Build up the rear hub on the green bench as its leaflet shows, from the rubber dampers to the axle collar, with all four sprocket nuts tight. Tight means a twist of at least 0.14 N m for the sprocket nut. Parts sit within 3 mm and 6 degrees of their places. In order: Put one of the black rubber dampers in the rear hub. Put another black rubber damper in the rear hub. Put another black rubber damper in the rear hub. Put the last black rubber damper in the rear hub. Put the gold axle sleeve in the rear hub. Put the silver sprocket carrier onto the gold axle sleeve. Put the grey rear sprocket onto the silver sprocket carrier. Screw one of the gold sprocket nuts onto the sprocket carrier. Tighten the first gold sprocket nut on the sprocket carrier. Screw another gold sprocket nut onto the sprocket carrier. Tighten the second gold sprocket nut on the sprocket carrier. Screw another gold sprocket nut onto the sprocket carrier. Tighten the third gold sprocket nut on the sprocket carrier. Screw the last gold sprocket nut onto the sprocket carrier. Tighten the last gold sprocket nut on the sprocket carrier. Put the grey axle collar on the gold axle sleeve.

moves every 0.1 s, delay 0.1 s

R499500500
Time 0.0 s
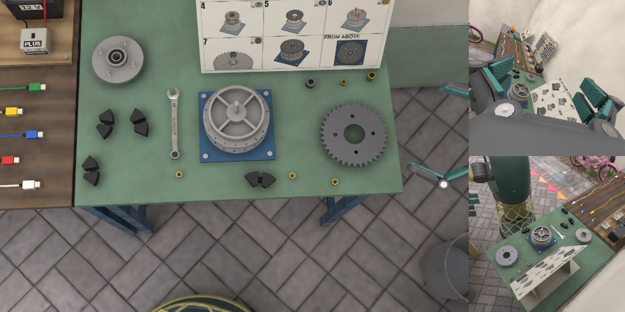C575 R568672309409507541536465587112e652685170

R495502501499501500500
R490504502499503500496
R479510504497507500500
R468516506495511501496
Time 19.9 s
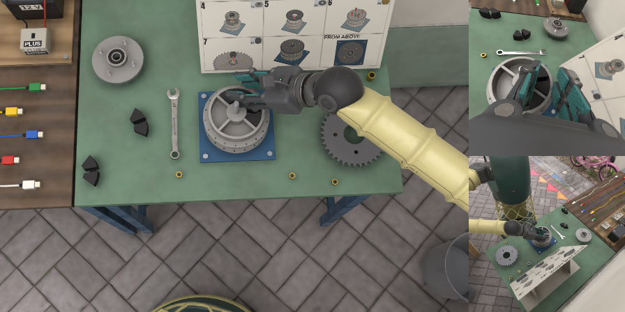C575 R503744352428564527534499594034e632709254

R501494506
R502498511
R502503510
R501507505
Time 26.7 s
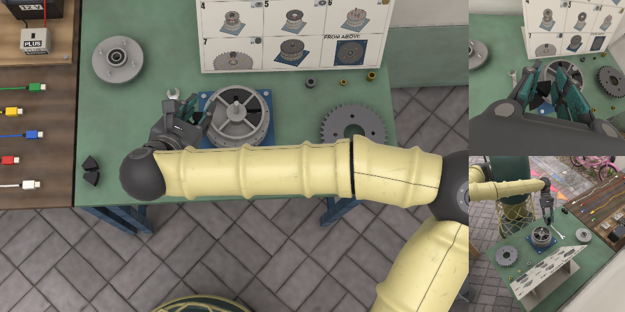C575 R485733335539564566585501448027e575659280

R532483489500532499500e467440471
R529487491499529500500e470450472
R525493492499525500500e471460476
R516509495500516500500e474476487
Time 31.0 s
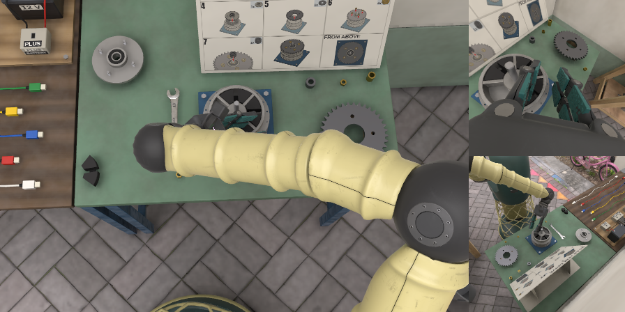C575 R506744330569564534543501410034e559640272

R498490497
R498490497
R499494499
hold
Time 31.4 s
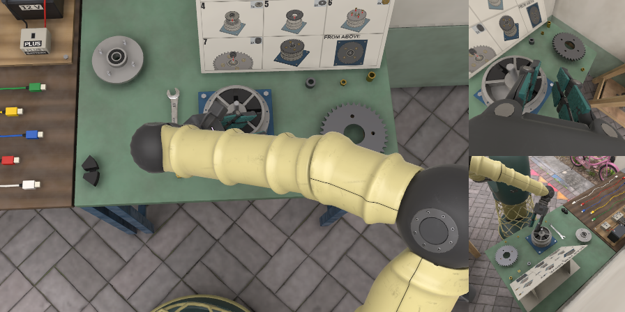C575 R505740329569564534543501410034e559638270

hold
hold
Re503503503
Re512513509
R500500500e519523513
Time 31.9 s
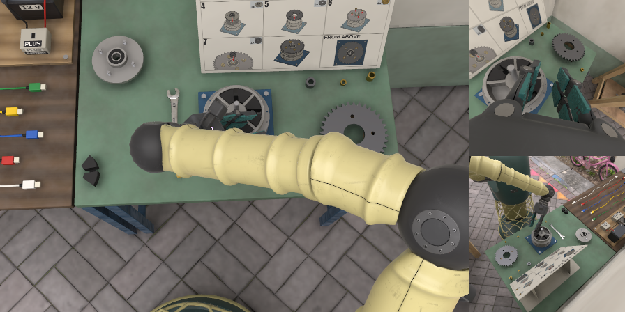C575 R505740329569564534543501410034e561641272

Re522529515
Re521531515
Re519531514
R500500500e518532514
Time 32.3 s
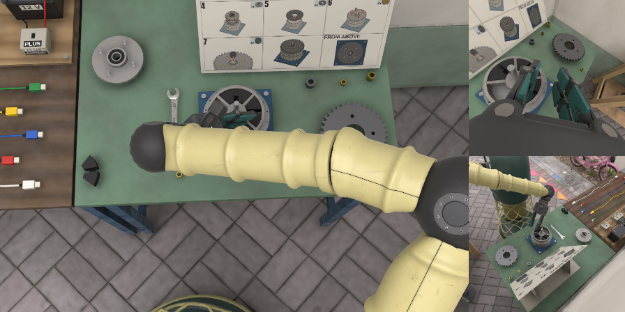C575 R505740329569564534543501410034e569650277

Re517533514
Re515533513
Re512531512
R500500500e509525509
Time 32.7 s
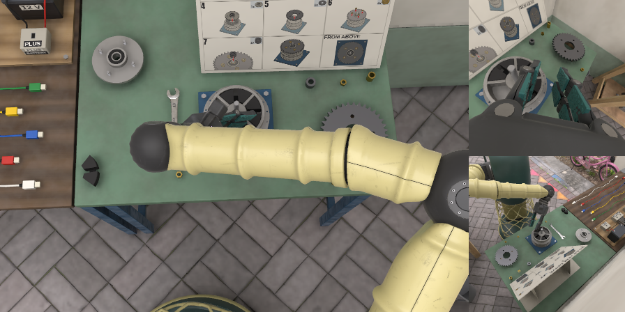C575 R505740329568565534543501410034e576664282

Re505514505
hold
hold
hold
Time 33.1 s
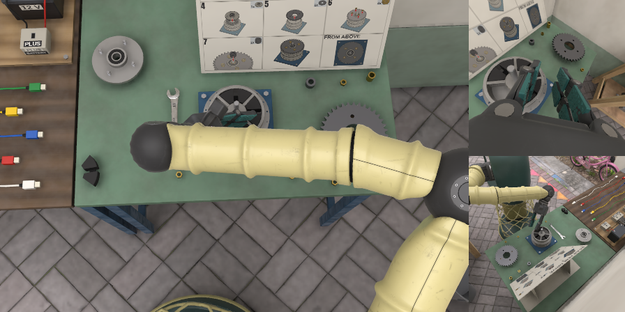C575 R505740329569564534543501410034e579671285

R500494500e496485494
R499488499e491470488
R493486497500498500500e487466487
R485489497500495500504e480466488
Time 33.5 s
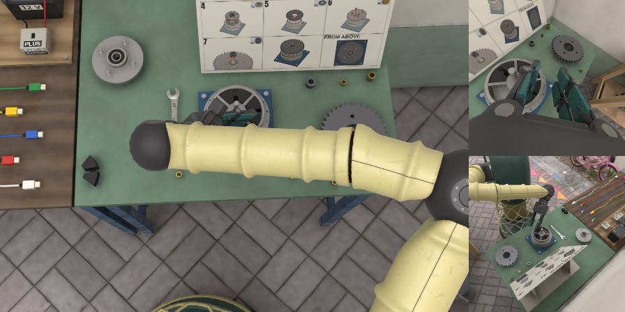C575 R505738329569564534543501410034e577665282

R473498495499492500500e466461489
R461506491499489501507e451454486
R451509488499486501500e444456485
R447511487499484501503e452477495
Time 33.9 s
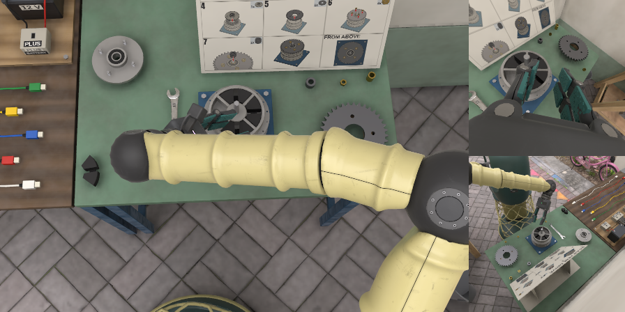C575 R491737326563564543556500417041e555643275

R447512488498483501500
R447512489498483501503
R445512487499483502500
R444511487499483502503
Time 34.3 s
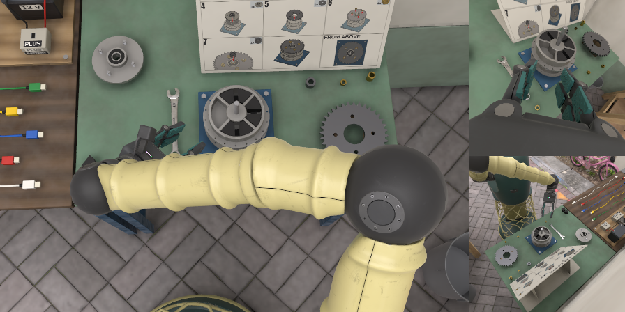C575 R470742321552566554573499431047e542642277

R445512488498483501500
R446512488499483501503
R445512487499483502500
R446511487499483502500
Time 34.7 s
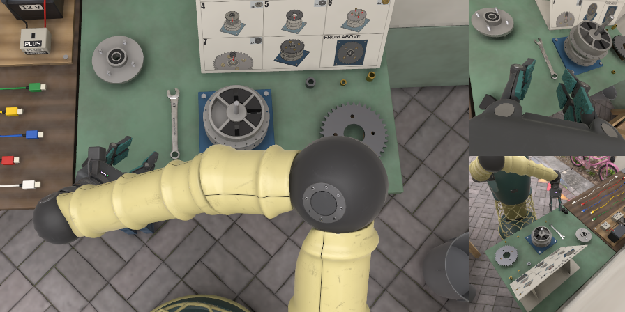C575 R446747315537567565588499452053e527645281

R451510489499485501500
R457509490499487501503
R469506493499490501500
R481503496499493501500
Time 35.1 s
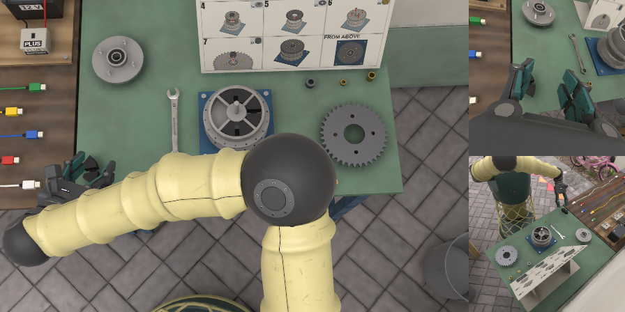C575 R424752310521568570596499472056e514649283

R492501499
hold
hold
hold
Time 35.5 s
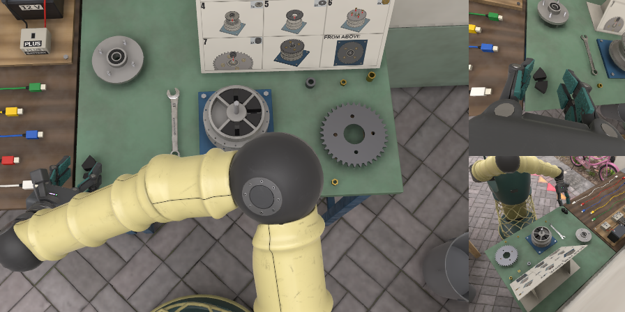C575 R419753309517569570598499478056e512651284

hold
hold
hold
R500506502500500501495
R501512505500500501488
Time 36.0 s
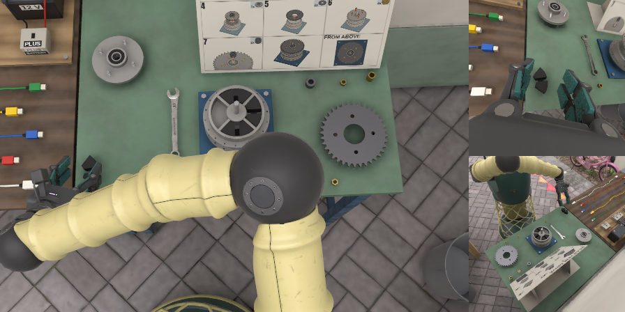C575 R419753309516569570598499478056e512651284

R501516506
R501518506
R501516503e499516510
R501513501e503518512
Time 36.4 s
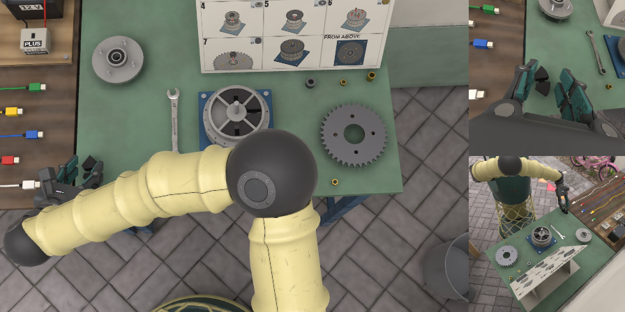C575 R420761311516569570598500478044e511656287

R501507501e502511507
R499502500
hold
R500500500500500500460
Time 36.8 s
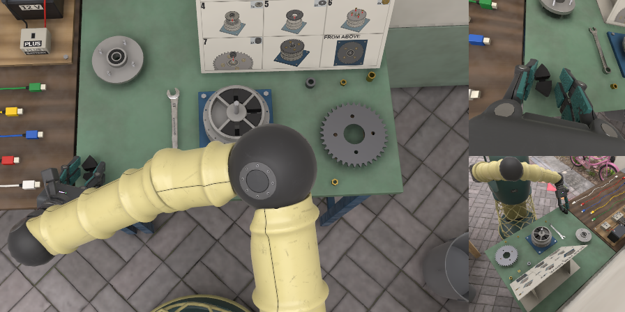C575 R420763312516569570598500478044e511659289

R501500500500500500460
R500499500500500500460
hold
R500500500
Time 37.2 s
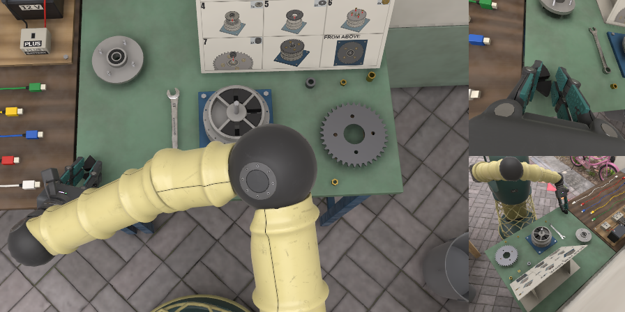C575 R420763312516569570598500478028e511659289

hold
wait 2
R500493500
R500484500
R501471500
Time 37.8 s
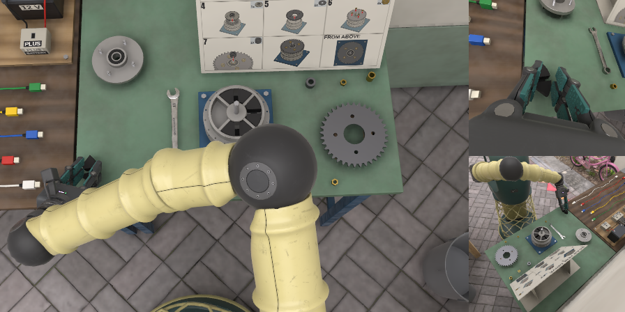C575 R420761312516569570598500478027e512658288

R502461500500499500500
R507458503500493500500
R514461508501487500500
R524469514501480500500
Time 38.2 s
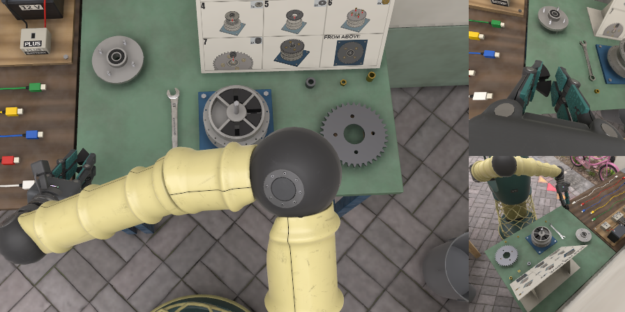C575 R421747312513569571598500483027e520651285

R530475517500474500500e579494490
R532478519500470501500e585495483
R532478518500470501500
R532479517500470500500
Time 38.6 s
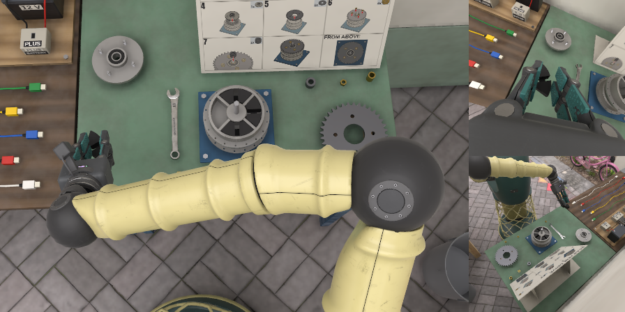C575 R433735319486569571598500519027e551647280

R533480518500470500500
R530483517500472500500
R525486514499475500500
R521489513499477500500
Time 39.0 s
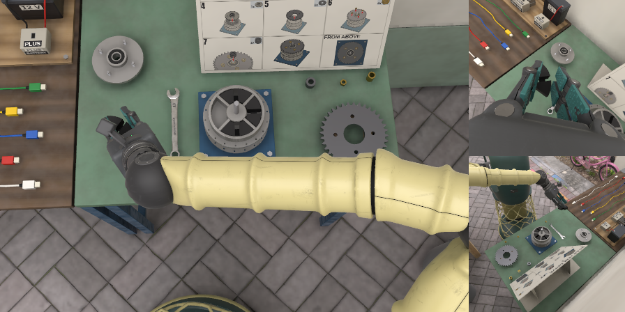C575 R448725327455569556578499563027e590655269

R518493511500478500500
R516498509500479501500e532535499
R515500508500478501500e531546505
R514502508500477500500e526554510
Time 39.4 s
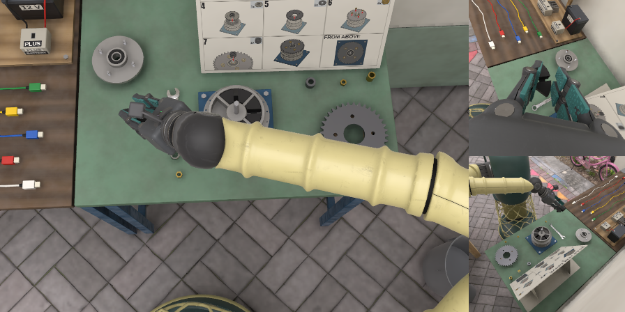C575 R455723331441569541556500583027e601663267

R513503508500477500500
R513505508500476500500
R515505508500473500500
R517505509500471500500
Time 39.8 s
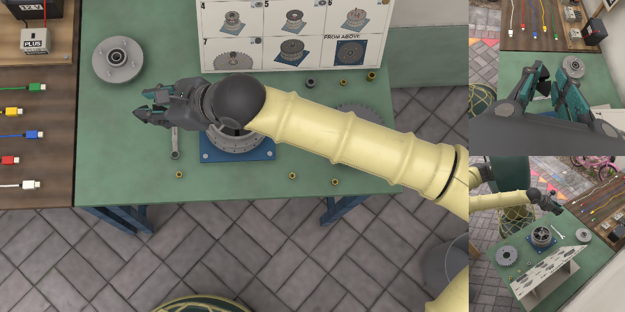C575 R462724335429569514519499598027e610693273

R518506510500470500500
R517506509500469500500
R517505509499468499500
R518505509499469499500
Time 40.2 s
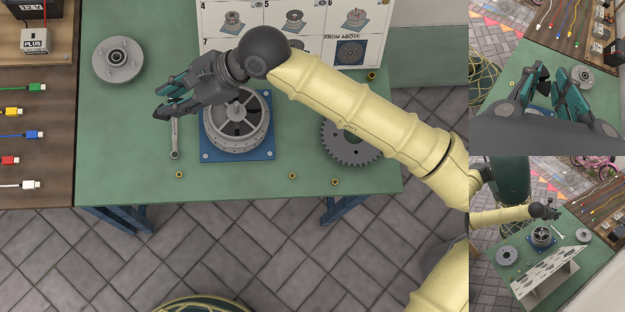C575 R471726339430569481473499596027e605710281

R518506509500469499500
R518506509500468499500
R518505509500469498500e467498520
R517505509500469498500e465491519
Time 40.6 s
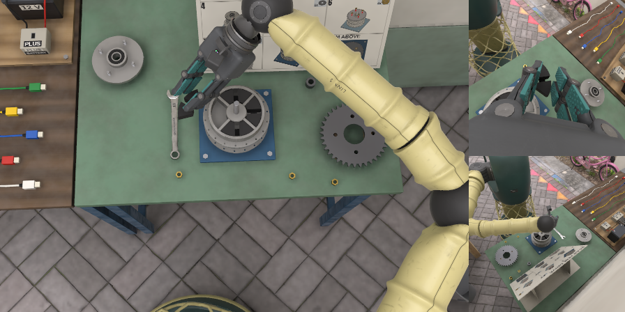C575 R479728343443569455437498577027e596715288

R517504508501470498500
R515507507501475498500
R510510505500482498500
R505514503500489498500e488494505
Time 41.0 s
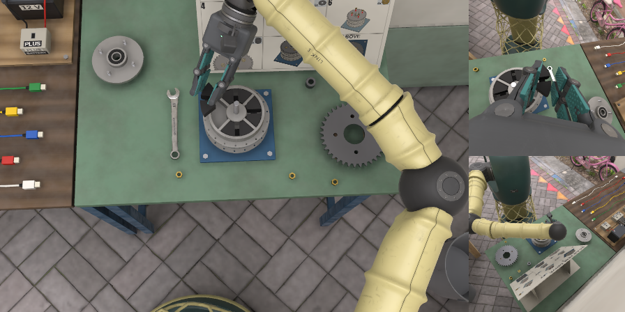C575 R486730346467569436410498545027e584713294

R501516501500495499500e496489501
R500512500
R500506500
hold
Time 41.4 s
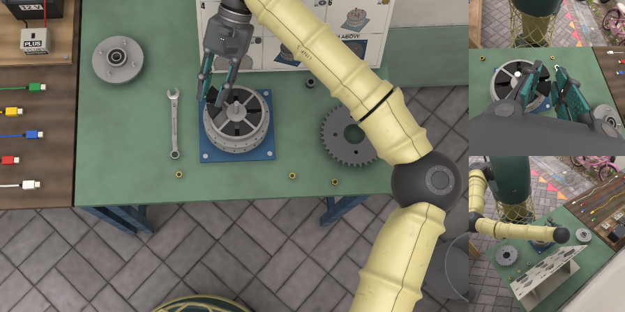C575 R488736347474569433406499535027e581711295

hold
hold
hold
hold
hold
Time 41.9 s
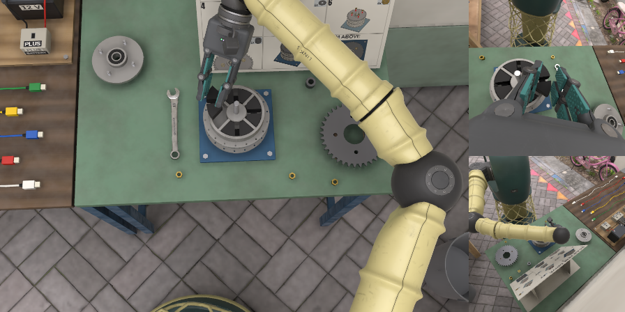C575 R488737347474569433406499535027e581711295

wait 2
R503503496
R506506492500500499500
R506507492
R503507495
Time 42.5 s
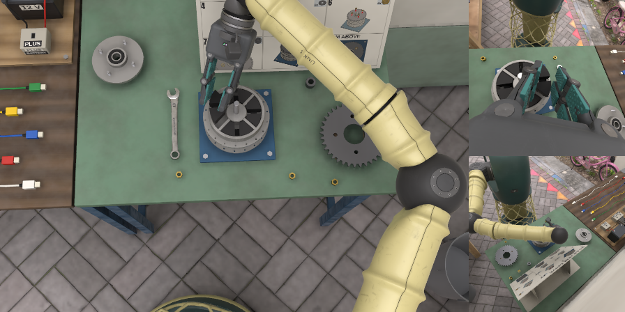C575 R490738345475570433406500535027e583712294

R501508498
R501509499
R500509500
R499507500
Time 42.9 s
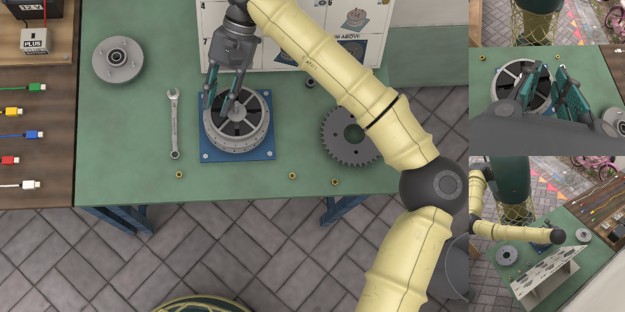C575 R490743344475570433406500535027e585714294

R499504500
R500501500
hold
hold
R499500500500500500510
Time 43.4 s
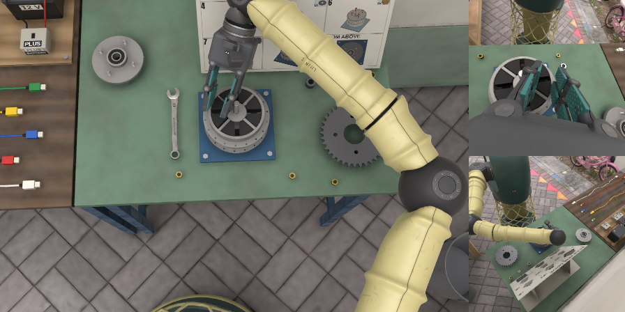C575 R490744344475570433406500535027e585715294

R499499500500500500506
R498495501
R499492501
R494493501
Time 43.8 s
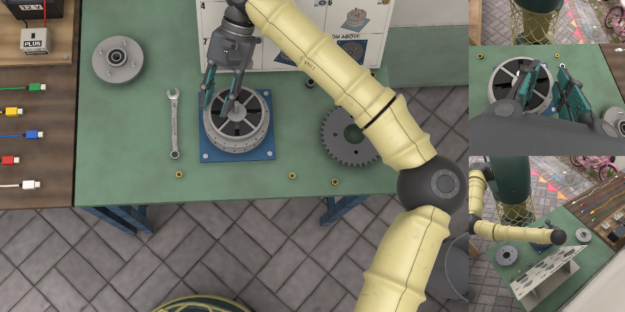C575 R490742345475570433406500535034e584714294

R489498503
R490504503
R495508501
R499508500
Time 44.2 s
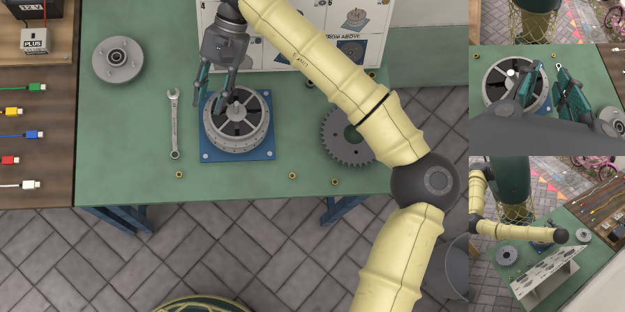C575 R486743346475570433406500535034e581715296

R500506500
hold
hold
R499494500
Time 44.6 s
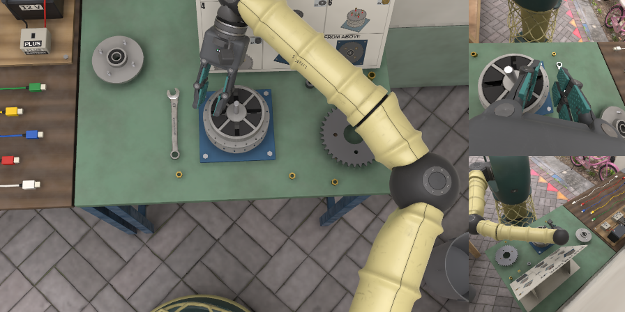C575 R486745346475570433406500535034e581715296

R499485501
R498470502
R498460503
R503461504500504500500
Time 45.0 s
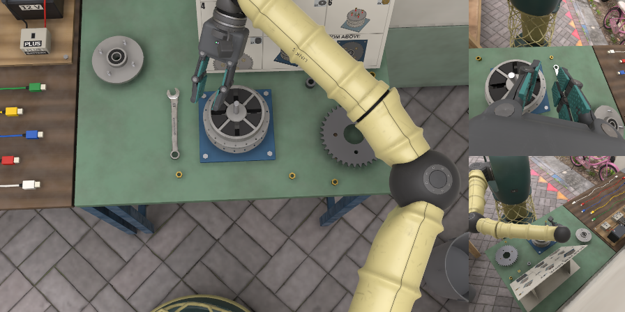C575 R486735346475570433406500535034e580712296

R509471505500510501503
R520487506501519502500
R529501507500526502500
R534509508500529502500
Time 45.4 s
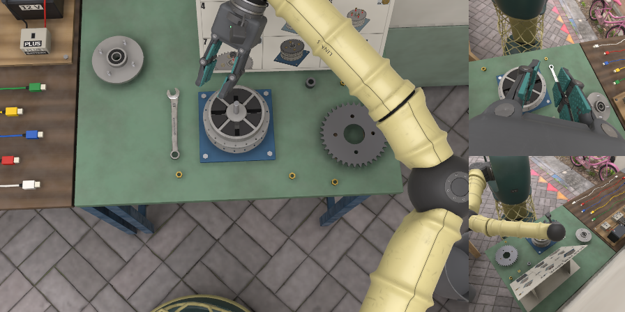C575 R493726349457570442419498558037e592706289

R535512509500531503500
R536512508500532503500
R537513508500532503503
R536513508501532503500
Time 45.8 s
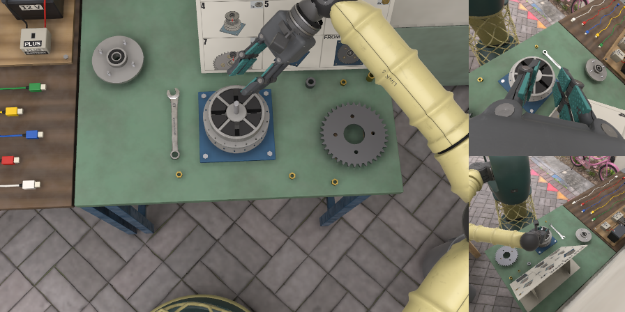C575 R507730353436568465449496586039e609710278

R536513508501532503500
R537513508500531503500
R537513509500531502503
R536513509501532502500
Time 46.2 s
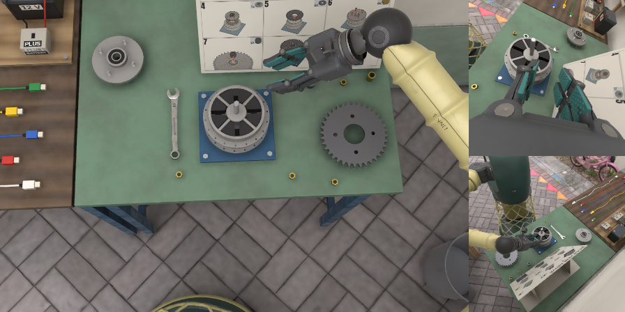C575 R525737357424565504500495600043e633713254

R536513508501531502500
R537513508501531503500
R537513508501532503503
R537513508500532502500
